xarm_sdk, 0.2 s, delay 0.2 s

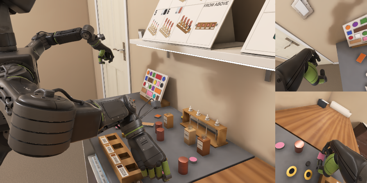R 378 -435 24, 21 2 -98, 8 -100 0, 11, tips 18 28 106, 18 65 107, 6 44 64, -10 41 58, -21 41 52. L 480 377 212, 0 0 -100, -91 -42 0, 17, tips 17 -24 106, 17 -70 107, 6 -43 74, -10 -40 66, -21 -39 60. Base. Camera 126 -876 448, 38 87 -31, 91 -42 -4
right.set_servo_cartesian([378.1, -435.2, 23.5, -179.9, -12.0, 4.3])
right.set_gripper_position(98)
right.move_thumb(17.6, 28.5, 106.2)
right.move_index(17.5, 65.4, 107.5)
right.move_middle(6.0, 43.7, 64.2)
right.move_ring(-9.6, 40.8, 57.5)
right.move_little(-21.4, 40.6, 51.8)
left.set_servo_cartesian([480.1, 376.9, 211.6, -179.9, -0.1, -65.0])
left.set_gripper_position(155)
left.move_thumb(17.1, -24.2, 106.2)
left.move_index(17.0, -70.0, 107.5)
left.move_middle(6.1, -43.3, 74.4)
left.move_ring(-10.2, -40.5, 65.7)
left.move_little(-21.3, -38.7, 60.0)
base.move(0.0, 0.0, 0.0)

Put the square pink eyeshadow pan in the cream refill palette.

right.set_servo_cartesian([382.9, -388.4, 64.3, -180.2, -11.2, 10.9])
right.set_gripper_position(0)
right.move_thumb(18.0, 34.2, 103.9)
right.move_index(18.5, 59.5, 105.2)
right.move_middle(6.0, 44.7, 62.6)
right.move_ring(-10.2, 42.3, 55.9)
right.move_little(-21.0, 40.6, 51.7)
left.set_servo_cartesian([480.0, 377.0, 211.6, -179.9, -0.2, -65.0])
left.set_gripper_position(156)
left.move_thumb(17.4, -24.0, 106.6)
left.move_index(17.0, -70.1, 107.4)
left.move_middle(6.1, -43.8, 73.9)
left.move_ring(-10.4, -40.5, 65.9)
left.move_little(-21.1, -38.8, 60.1)
base.move(-0.1, 0.0, 0.0)
